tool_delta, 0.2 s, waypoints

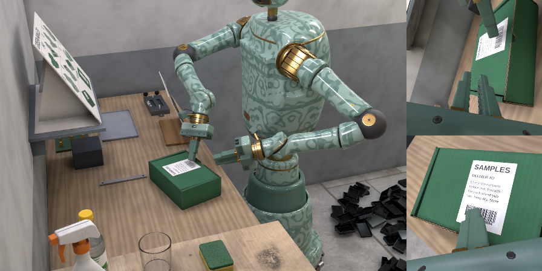R -54 818 1424, -20 78 -60, -86 15 48, 0. L 38 783 1345, -96 28 7, 29 94 18, 12. Base. Camera 917, -1 46 89, 100 2 0

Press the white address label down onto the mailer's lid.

R507498489500499501500 L501500499502500501499 B500500500
